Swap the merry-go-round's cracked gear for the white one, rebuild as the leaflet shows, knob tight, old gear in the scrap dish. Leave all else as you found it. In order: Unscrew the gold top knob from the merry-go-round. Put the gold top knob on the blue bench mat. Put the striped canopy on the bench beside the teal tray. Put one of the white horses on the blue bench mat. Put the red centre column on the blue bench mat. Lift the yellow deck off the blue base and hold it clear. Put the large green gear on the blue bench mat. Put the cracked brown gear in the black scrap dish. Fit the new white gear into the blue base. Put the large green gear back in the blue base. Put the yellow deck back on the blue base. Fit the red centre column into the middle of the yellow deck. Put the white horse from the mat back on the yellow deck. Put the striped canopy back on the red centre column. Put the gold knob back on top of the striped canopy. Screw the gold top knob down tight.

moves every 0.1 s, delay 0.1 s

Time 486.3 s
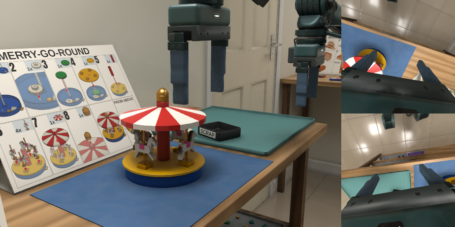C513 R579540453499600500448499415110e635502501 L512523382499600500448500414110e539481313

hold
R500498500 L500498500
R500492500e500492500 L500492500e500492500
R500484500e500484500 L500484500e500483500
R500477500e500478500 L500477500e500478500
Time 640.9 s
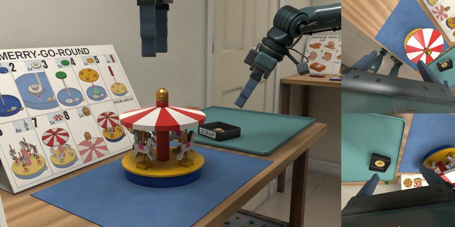C513 R544542470452587514472500404110e638486493 L495508399499600500512500599110e484461324

hold
hold
hold
hold
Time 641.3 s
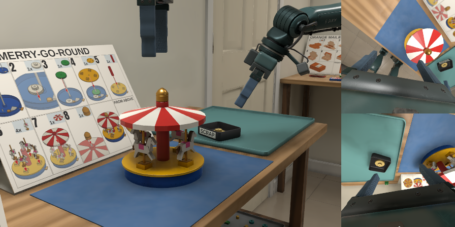C513 R544542470452587514472500404110e638486493 L495508399499600500512500599110e484461324

hold
hold
hold
hold
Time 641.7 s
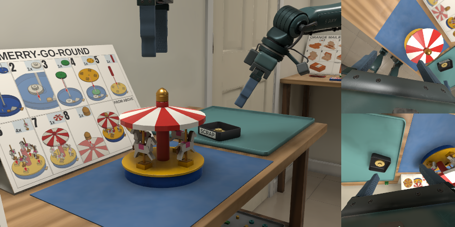C513 R544542470452587514472500404110e638486493 L495508399499600500512500599110e484461324

done
